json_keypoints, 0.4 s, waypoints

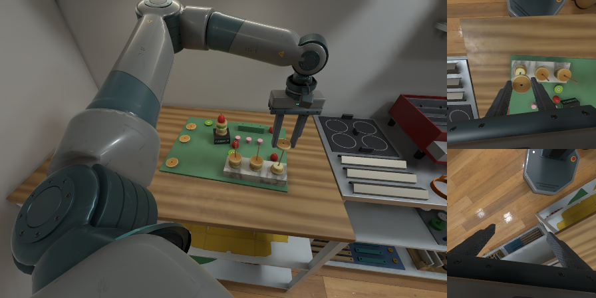R 463 -242 238, 0 0 -100, 0 100 0, 128. L 551 259 174, 0 0 -100, -72 69 0, 47. Base. Head 47 44. Camera 112 60 580, 49 53 -70, 73 -68 0
{"right": {"points": [463.4, -241.8, 358.1, 463.1, -315.9, 238.1, 463.1, -167.9, 238.1]}, "left": {"points": [551.1, 258.6, 294.3, 526.4, 281.9, 174.5, 574.8, 236.0, 174.1]}, "base": [0.0, 0.0, 0.000], "head": [0.820, 0.768]}

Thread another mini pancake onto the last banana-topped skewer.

{"right": {"points": [463.1, -241.9, 358.1, 463.0, -315.9, 238.1, 463.0, -167.9, 238.1]}, "left": {"points": [551.0, 250.8, 275.1, 527.0, 273.1, 155.2, 574.0, 228.4, 155.0]}, "head": [0.819, 0.768]}
